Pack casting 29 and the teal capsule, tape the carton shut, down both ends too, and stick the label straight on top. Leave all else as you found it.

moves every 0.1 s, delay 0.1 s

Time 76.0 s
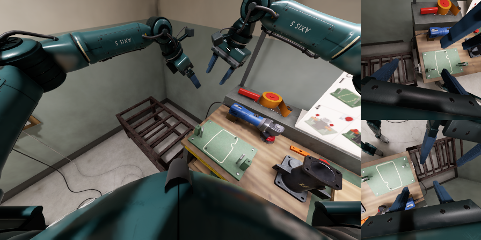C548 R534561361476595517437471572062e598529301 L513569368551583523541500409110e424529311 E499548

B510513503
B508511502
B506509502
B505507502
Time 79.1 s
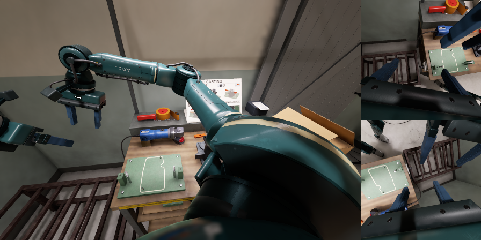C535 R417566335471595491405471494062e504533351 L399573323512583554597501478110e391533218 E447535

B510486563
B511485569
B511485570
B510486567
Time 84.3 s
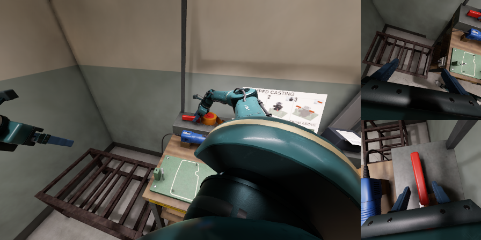C535 R525626430456588518523492597055e557554350 L399573323512583554597501478110e391533218 E447535

R501513501
R501507500
hold
hold
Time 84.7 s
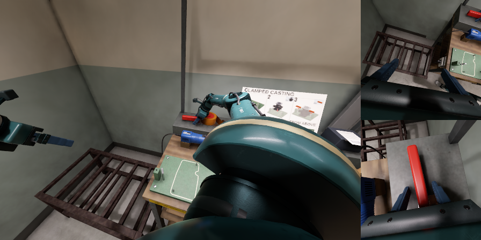C535 R525630431456588518523492597055e555556351 L399573323512583554597501478110e391533218 E447535

R500502500499500500460
R500502500499500500460
R500501501501500500460
R500501501501500500460
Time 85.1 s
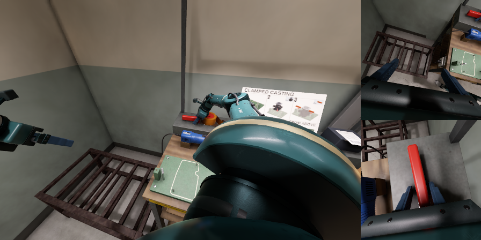C535 R525631430456588517523492597033e554556351 L399573323512583554597501478110e391533218 E447535

R500500501500500500467
hold
hold
hold
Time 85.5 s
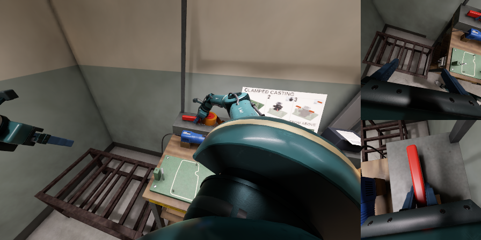C535 R525631430456588517523493597022e554556351 L399573323512583554597501478110e391533218 E447535

R500493500
R499484500
R500471498501500499500
R499461494502500498500
R497455487504500498500
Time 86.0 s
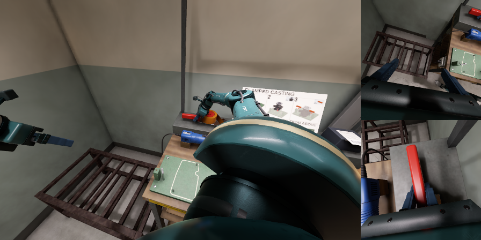C535 R525623429456588518523492597022e562550348 L399573323512583554597500478110e391533218 E447535

R495455481506500498500
R490457475509499498500
R482459469511498498500
R469463469510496500500
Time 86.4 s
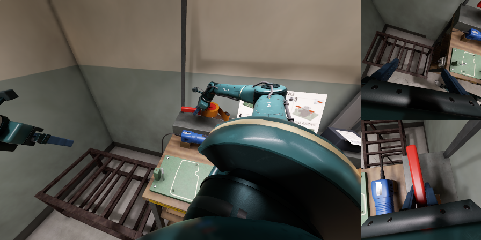C535 R522605421458587527523481595022e579544338 L399573323512583554597500478110e391533218 E447535

R454472475507493504500
R443481482503491507500
R437486486500490509500
R437486487499491510500
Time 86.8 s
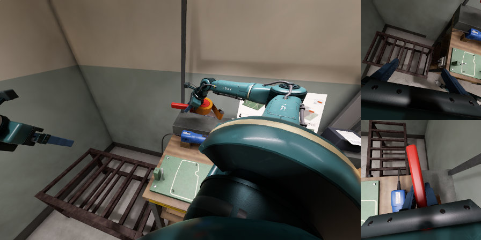C535 R502594411449581530516474595022e578543339 L399573323512583554597501478110e391533218 E447535

R439485485500491510500
R440483483500491510500
R440481482500491510500
R442480481500492510500e476498513 Le500501500
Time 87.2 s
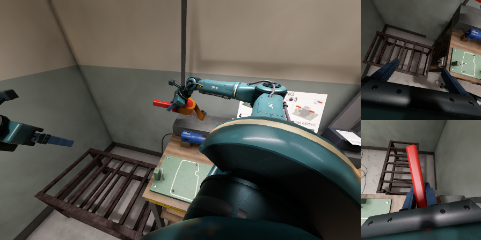C535 R476587405434571522507477597022e568545345 L399573323512583554597501478110e391533218 E447535

R443479479500493511500e476497513
R444475478500494512500e476498512
R446475476499495512500e476500511
R446472476499496513500e476499510
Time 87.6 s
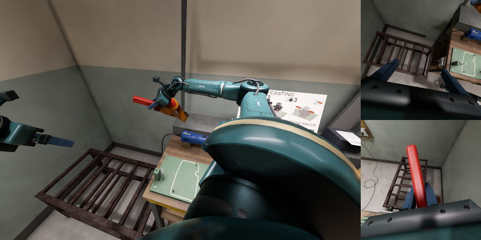C535 R451579396420559514501478598022e558545350 L399574323512583554597501478110e391534218 E447535

R448470476499496514500e476499508
R450467476499498515500
R452464478498500517500
R455458481497502521500
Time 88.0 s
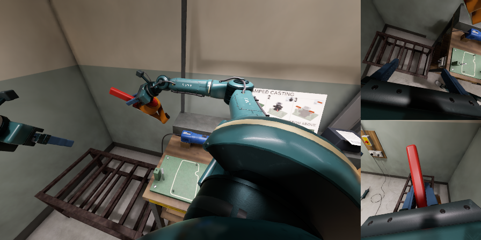C535 R429566386409540509501480598022e547545354 L399573323512583554597501478110e391534218 E447535

R461454488496506524500
R473454497495509525500
R488459506495510523500
R499464513496511522500
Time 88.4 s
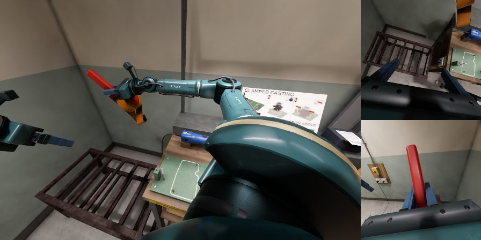C535 R415550382402511515513488598022e542544355 L399573323512583554597501478110e391534218 E447535

R510466521496513522500
R520466528496516524500
R530468530497516525500
R535472527498514523500
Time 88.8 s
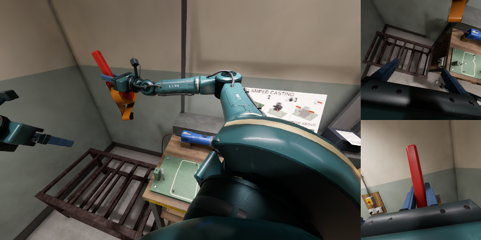C535 R418535390408480533533503594022e542539355 L399573323512583554597500478110e391534218 E447535

R533478522498511519500
R527482516499508515500
R516490509500505508500
hold
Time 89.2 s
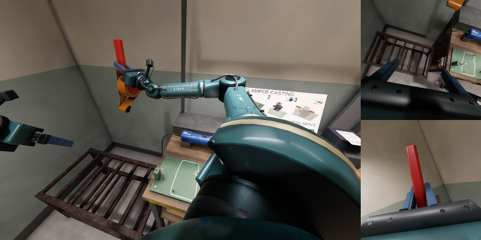C535 R432526399424457548545517587022e545542354 L399573323512583554597501478110e391534218 E447535

R500498500
hold
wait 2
R500499500500500501500 B499500500
B496499500
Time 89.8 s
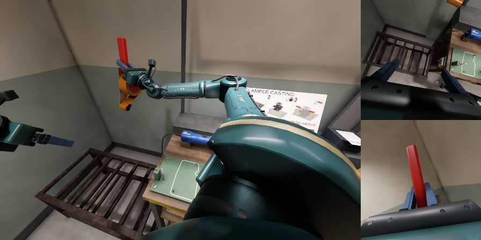C535 R433525400426455549547518587022e546542354 L399573323512583554597500478110e391534218 E447535

B492497500
B487496501
B482494501
B477492502
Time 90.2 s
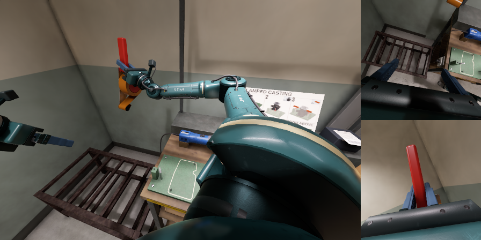C535 R433525400426454549547518587022e545542354 L399573323512583554597500478110e390534218 E447535

B473491502
B468489502
B463488502
B459486503
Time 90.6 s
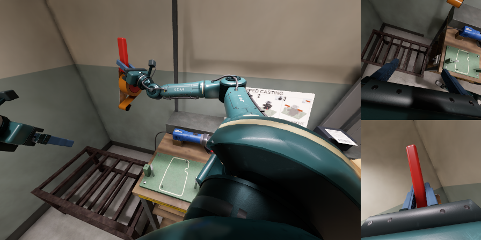C535 R433525400426454549547518587022e546542354 L399574323512583554597500478110e391534218 E447535

B456485503
B452484503
B448483504
B444481504
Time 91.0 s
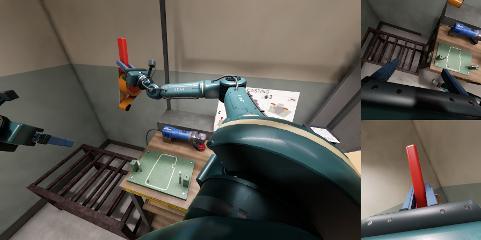C535 R433525400426454549547518587022e546542354 L399574323512583554597500478110e391534218 E447535

B442480504
B439479504
B436479504
B434478504
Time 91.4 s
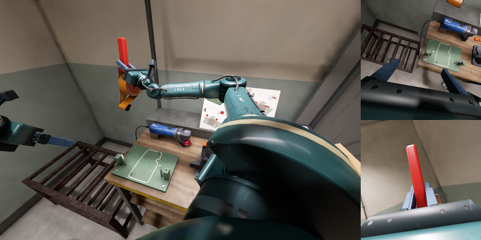C535 R433525400426454549547518587022e546542354 L399573323512583554597500478110e391534218 E447535

B433478505
B431477505
B429476505
B428475505
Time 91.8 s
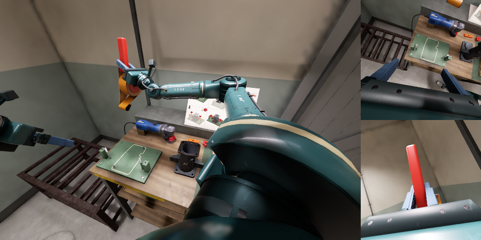C535 R433525400426454549547518587022e546542354 L399573323512583554597500478110e391534218 E447535

B427475505
B427476505
B427476505
B429476505
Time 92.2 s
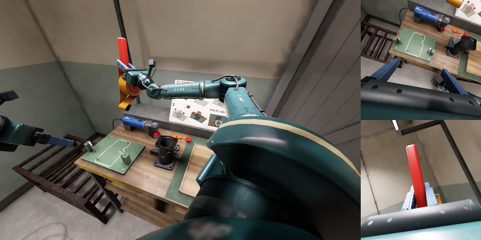C535 R433525400426454549547518587022e542542355 L399573323512583554597501478110e387534219 E447535

B428476505
B430476505
B432477504
B433477504
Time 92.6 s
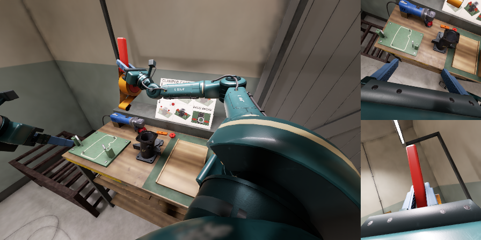C535 R433525400426454549547518587022e546542354 L399573323512583554597501478110e391534218 E447535

B435478504
B437479505
B439480505
B443481504
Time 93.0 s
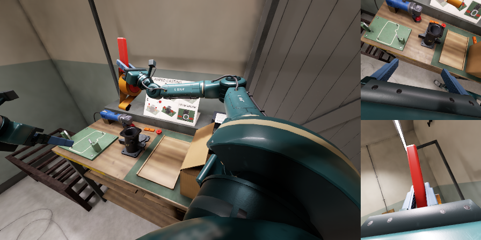C535 R433525400426454549546518587022e545542354 L399573323512583554597501478110e390534218 E447535

B445481503
R500499500 B449483503
B453484503
B457485503
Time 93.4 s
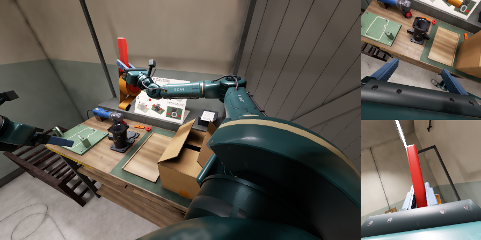C535 R433525400426454549547518587022e543542355 L399573323512583554597501478110e388534219 E447535

B461487503
B465489503
B469490502
B474491502
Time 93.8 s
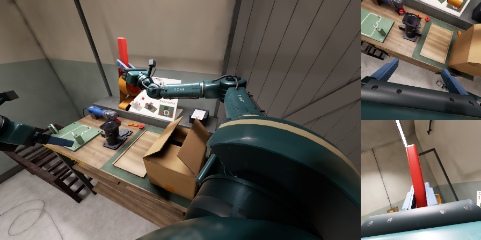C535 R433525400426454549547518587022e544542354 L399573323512583554597501478110e389534218 E447535

B479493501
B483494501
B488496501
B493498501
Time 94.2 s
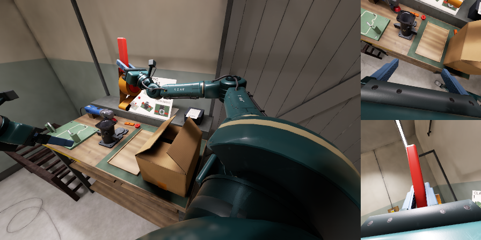C535 R433525400426454549547518587022e545542354 L399573323512583554597501478110e390534218 E447535

B497499500
B497497500
B494492501
B489487503
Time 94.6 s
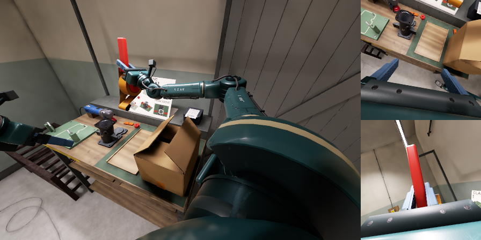C535 R433525400426454549547518587022e546542354 L399574323512583554597500478110e391534218 E447535

B484482504
B481479504
B478475505
B474471506
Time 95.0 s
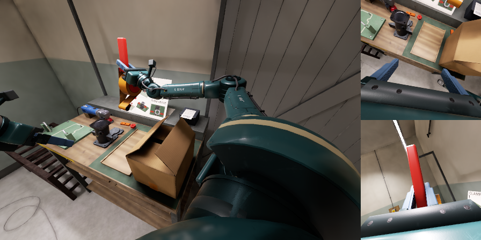C535 R433525400426454549547518587022e546542354 L399573323512583554597500478110e391534218 E447535

B471468506
B470466506
B469464507
B467462508
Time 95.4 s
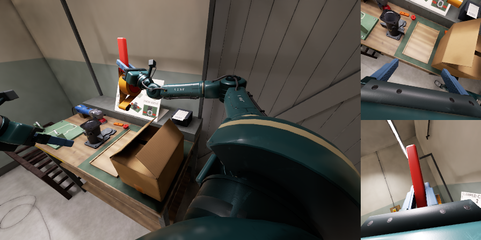C535 R433525400426454549547518587022e546542354 L399573323512583554597500478110e391534218 E447535

B466461508
B466461508
B467462508
B467463507
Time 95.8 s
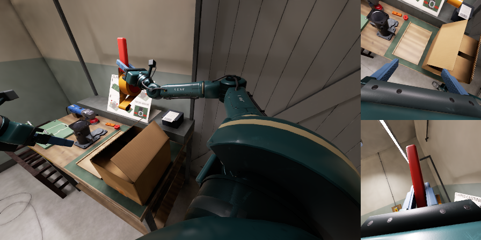C535 R433525400426454549547518587022e545542354 L399573323512583554597501478110e390534218 E447535

B468464507
B470466507
B472468506
B475472505
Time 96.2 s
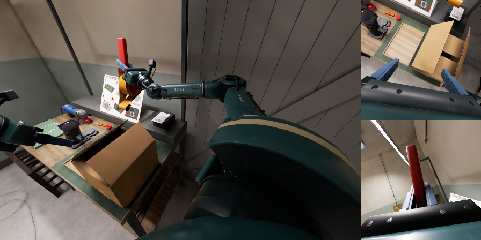C535 R433525400426454549547518587022e546542354 L399573323512583554597501478110e391534218 E447535

B478476505
B482479505
B485483504
B489487502
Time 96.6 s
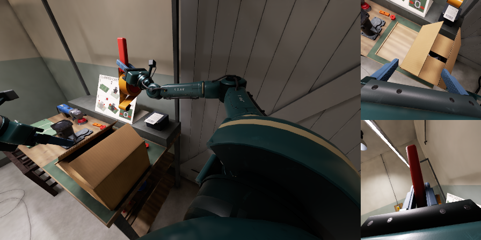C535 R433525400426454549547518587022e545542354 L399573323512583554597501478110e391534218 E447535

B493492501
hold
hold
hold
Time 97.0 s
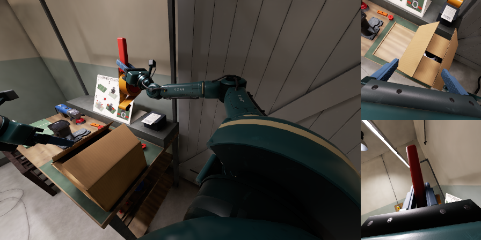C535 R433525400426454549546518587022e546542354 L399573323512583554597501478110e391534218 E447535

hold
hold
R503516498498500501500 L505516495
R504535496496500502500 L509534490
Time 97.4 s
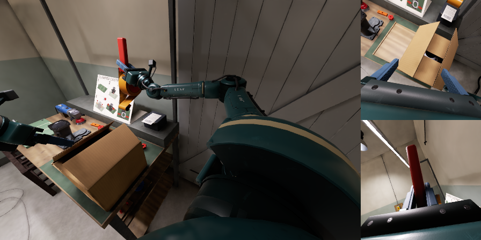C535 R433527400426454550546520586022e546543354 L399575323512583554597501478110e390535217 E447535

R506548496495500503500 L510545489
R506549496494500503500 L508545492500501500500
R506553496494501503500e493512501 L505544495
R505552496494501503500 L502538497
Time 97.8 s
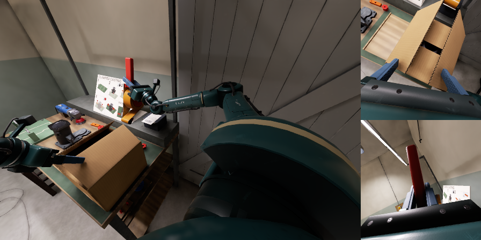C535 R436548399428456554546529584022e544549354 L402593320512583555597501477110e388543214 E447535

R503550498495500502500 L501532498
R502546500495500502500 L501525499
R501540500495500502500 L501521499
R500532500496500502500 L501520499
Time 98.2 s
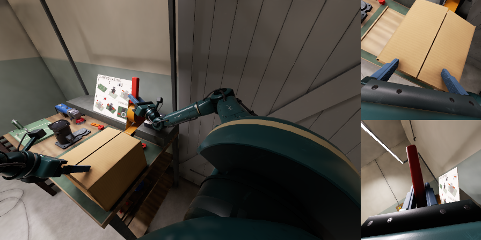C535 R437568398430457557545536582022e539555354 L403603319512583555597501477109e388548214 E447535

R499521500496500502500 L501515499
R499516500495500502500
R498513499494500503500
R497511498493500503500
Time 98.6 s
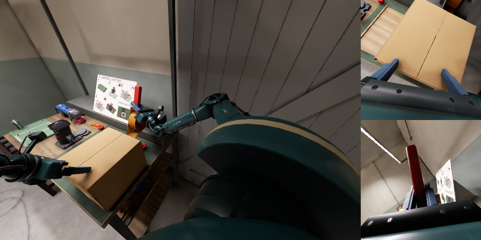C535 R437576398431458559544540580022e537559354 L402603319514582556597499477109e388549214 E447535

R496506497493500503500
hold
hold
hold
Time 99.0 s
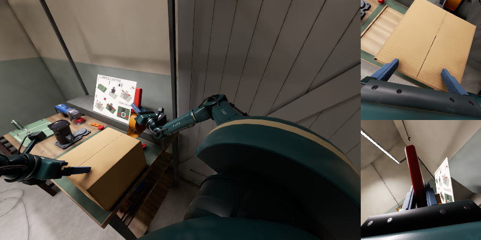C535 R437577398432459560544542579022e536559354 L402603319514582556597499477109e388549214 E447535

hold
R496496497
R496490497e500493501
R496481497497499502500
R495476495
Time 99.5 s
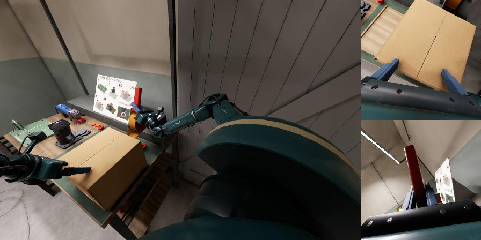C535 R437574398431458560544541580022e537558354 L402603319514582556597499477109e388549214 E447535

R495473494499500501500
R493471492500499500500
R491469489502499499500
R489469484506499497500
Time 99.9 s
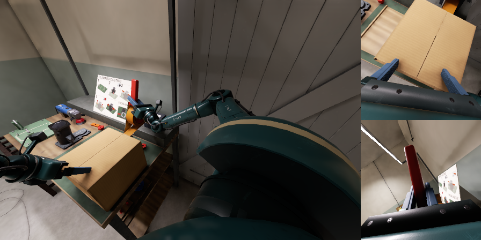C535 R435563395430457557545535582022e540554354 L402603319514582556597499477109e388549214 E447535

R486474476510499495500
R483479470513499493500
R480483467515499492500e491492502
R480486466515499492500
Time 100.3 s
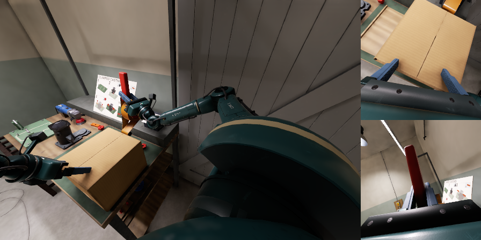C535 R429554384425454547548511587022e540551355 L402603319514582556597499477109e388549214 E447535

R480489465515499492500
R480493464515500492500
R479497463516499492500
R479501463517499491500
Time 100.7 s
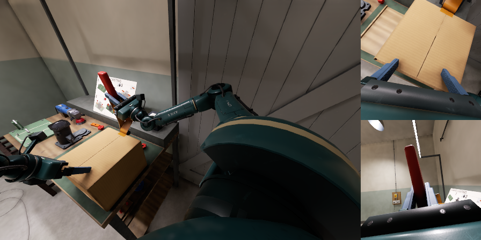C535 R422550370419454536548482586022e536549356 L402603320514582556597499477109e388549214 E447535

R479505464517499491500e484497501
R480507464516500491500e484496501
R480508464514499492500e480498500
R479509463512499493500e480500500
